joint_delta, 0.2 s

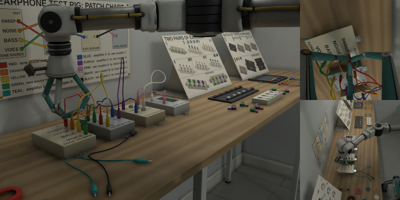R joints 97 -4 -93 44 88 -88 96, 765 43 40, 5 -5 -100, 67 -74 7, 3, tips 0 -9 166, 4 6 166, -5 3 165. Torso joints 258. Base. Camera 66 516 318, 62 -75 -25, -77 -64 0

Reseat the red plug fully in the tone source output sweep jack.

R493496498492498505496497t500509495i492492494m509494495 B500500500
